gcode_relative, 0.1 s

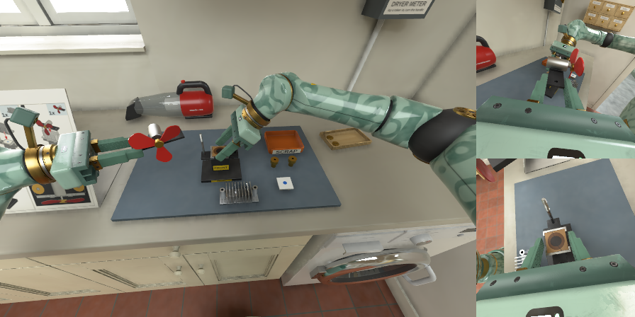R 518 12 1018, 0 67 -75, 100 1 0, 49. L 450 186 1100, 39 -91 -14, -92 -40 1, 32. Base. Head -5 46. Camera 155 -6 1353, 69 -6 -72, -8 -100 0

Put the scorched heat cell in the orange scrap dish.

T1 G91 G1 X0.0 Y0.0 Z0.0 A0.0 B0.0 C0.0 S34.9
T2 G91 G1 X0.0 Y0.0 Z0.0 A0.0 B0.0 C0.0 S0.0
